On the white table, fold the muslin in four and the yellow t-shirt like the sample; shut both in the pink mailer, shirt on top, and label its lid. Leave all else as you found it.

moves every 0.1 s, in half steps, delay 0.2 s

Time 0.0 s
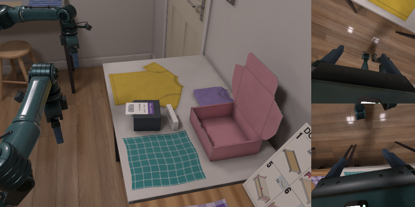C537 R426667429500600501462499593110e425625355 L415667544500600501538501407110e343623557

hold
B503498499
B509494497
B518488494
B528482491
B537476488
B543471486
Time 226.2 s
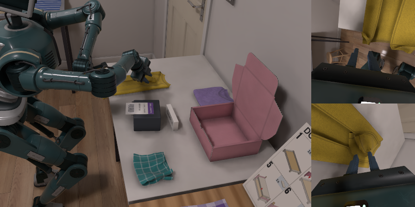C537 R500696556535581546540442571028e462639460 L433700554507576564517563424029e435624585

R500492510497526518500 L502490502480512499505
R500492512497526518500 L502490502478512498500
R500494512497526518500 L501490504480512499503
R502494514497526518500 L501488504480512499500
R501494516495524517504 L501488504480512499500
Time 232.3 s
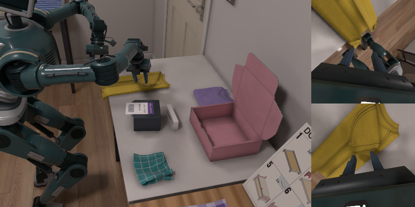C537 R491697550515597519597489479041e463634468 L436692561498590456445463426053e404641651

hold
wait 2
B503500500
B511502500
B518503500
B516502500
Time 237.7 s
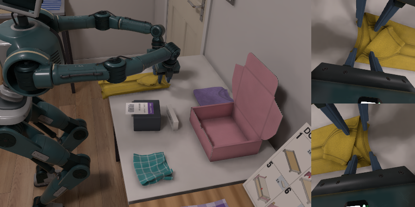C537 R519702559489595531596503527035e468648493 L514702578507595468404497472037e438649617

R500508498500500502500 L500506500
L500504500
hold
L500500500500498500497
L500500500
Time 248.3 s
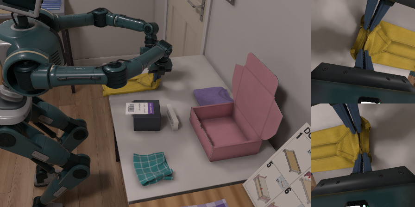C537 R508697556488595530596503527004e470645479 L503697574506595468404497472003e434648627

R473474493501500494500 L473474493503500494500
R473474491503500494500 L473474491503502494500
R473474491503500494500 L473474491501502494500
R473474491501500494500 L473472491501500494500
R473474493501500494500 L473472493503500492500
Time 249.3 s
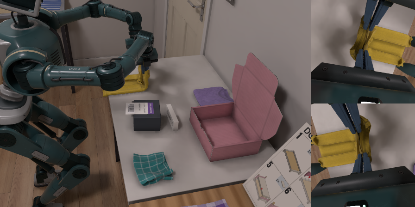C537 R494683552500594534596490527004e468636464 L489683570518594471404510473003e426640638

R479480492501500494500 L479480494501500494500
R481484493501500494500 L481482495501500496500
R483486495 L483486495503500496500e493484505
R487488496500500498500 L485488495503500496500
R488488496501500496500 L487490496
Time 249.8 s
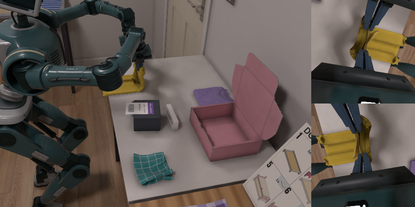C537 R488679551505594534595485527004e467633460 L484679569522594473405515473003e424638640

hold
R498498500 L498498500500500500500
hold
hold
hold
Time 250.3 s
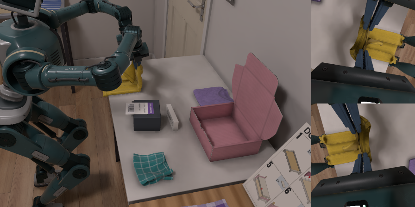C537 R487677550507594535595483527004e466632459 L481677568524593473405517473003e423636641

hold
hold
hold
hold
hold
hold
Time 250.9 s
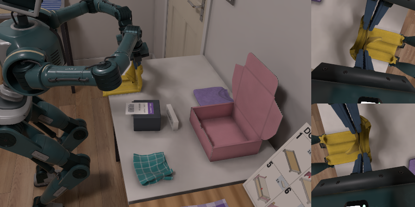C537 R487677550507594535595483527004e466632459 L481677568524593473405517473003e423636641

hold
hold
hold
hold
hold
hold
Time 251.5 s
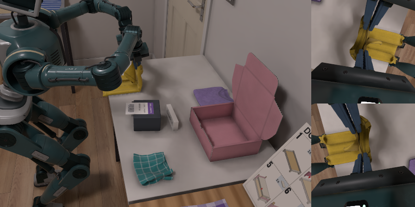C537 R487677550507594535595483527004e466632459 L481677568524593473405517473003e423636641

hold
hold
hold
hold
hold
hold
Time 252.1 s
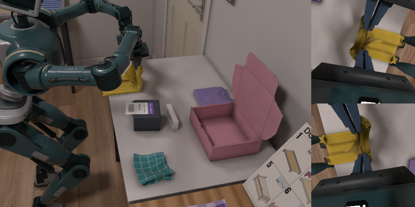C537 R487677550507594535595483527004e466632459 L481677568524593473405517473003e423636641

hold
R494506497 L494504499500500498500
R488510496502500498500 L488510498
R483512495503500496500 L484514497501502496500
R481514495 L483516495501502496500
R479518494501502496500 L481518495501500496500
R477520494501502494500 L477520494503500494500
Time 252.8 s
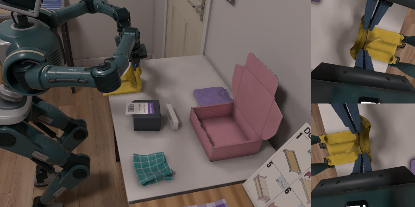C537 R484679549508593536595481527004e466633456 L479679568526593473405519474003e421637643

R473520491503502494500 L475520494503502494500
R471522491503500494500 L472522495501502494500
R471522493503500494500e496500489 L473524493501502494500
R471522493501502494500 L471524493501502494500
R469524491501502494500 L469524493503500494500
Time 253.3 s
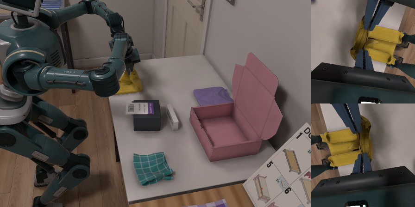C537 R477685548513592537594476525004e465634452 L472685566530592474406524475003e419639645

R467524490503500494500 L469524493503500492500
R469524491503500494500 L471524491501500492500
R469524491501500494500 L471524493501500494500
R469524491501500494500 L471524493501500494500e495502505
R471522491501500494500 L471522493503500494500e500502500
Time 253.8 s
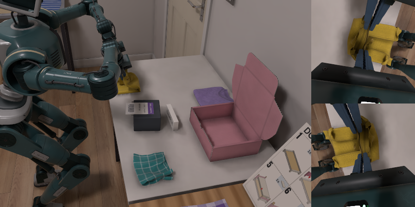C537 R470690546518590539593471524004e464636450 L465691564536590475408530476003e418641647

R473520491501500494500 L473520493503500494500
R475518494501500494500 L475520494
R479518494501500496500 L478518496501500496500
R481516495501500496500 L480516497501500496500
R483512495 L483512495501500496500
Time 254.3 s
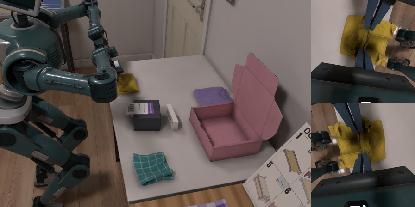C537 R462696544523589540591465524004e464638449 L458696562540589477409535477003e417643647

R485510495500500498500 L485510495
L490506498502500498500
hold
R500500500
hold
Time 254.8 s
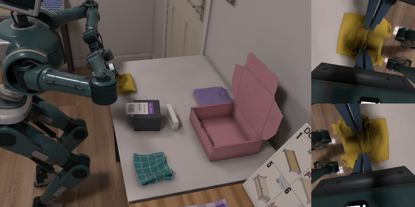C537 R458699543526588541590463523004e464640449 L453700561543588477410538477003e418645647

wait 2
R496500499500500500506 L498500500500500500507
R494502497500500498512 L494502499500500500513
R492502497 L492502499
R492500497500500500503 L492500497500500500503
R492498499 L492498497
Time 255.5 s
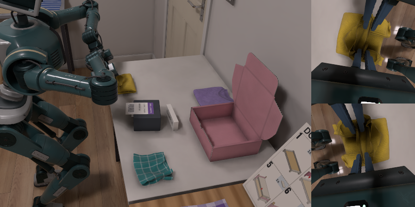C537 R457699543526588541590463523015e464640449 L453700561543588477410538477016e418646647

R492496499500500500503 L492498499500500500503
R492496499 L492496499
R494494499 L492494499
R496492499500500502500 L496492497500500502500
R498488500499500506500 L498490500499500506500
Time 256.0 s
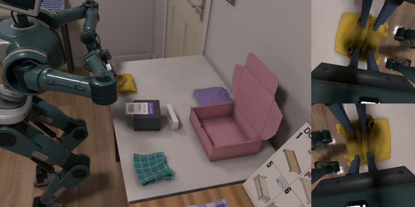C537 R455699542526588541590463523021e464640449 L451699561543588477410538477022e418645647

R500484500497502508500e498478500 L500486500497500508500
R500482500497502508503 L500482500497500508500e495484503
R500482500496500510500 L500480500498500510500
R502480500498500512497 L500480500498500512500
R502482500496500512500 L502482500496500512500
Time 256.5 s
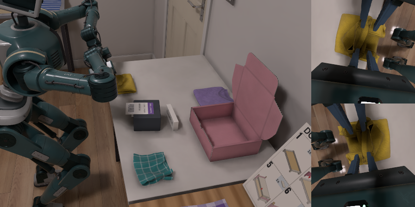C537 R454695542521590539592468523024e464636449 L450695560538589476408533477022e417642647

R504480501496500510500 L504482501496500512497
R506482501498500510500 L506482501496500512500
R508484501498500512496 L508482501498500512495
R510486504496500512500 L510486504498500510500
R510488504496500510500 L510488504496500510500
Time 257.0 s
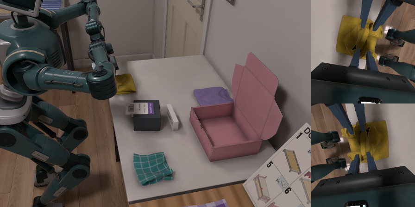C537 R455690542513592537594477524022e463634449 L451691560529592473406523476019e417640648

R510492504499500506500 L510490502497500508500
R508494501499500506500 L508492501499500506500
R504496501
hold
L500500500
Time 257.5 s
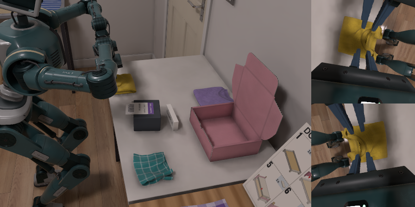C537 R458687543505594535596485524018e463633449 L453688561521594472404514475017e417639647

hold
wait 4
R508502501500500502497 L508502503497500504497
R518504503499500504496 L515504505497500506496
R522506504499500506500 L521504506499500506500
R522506502499500508500 L521504506499500506500
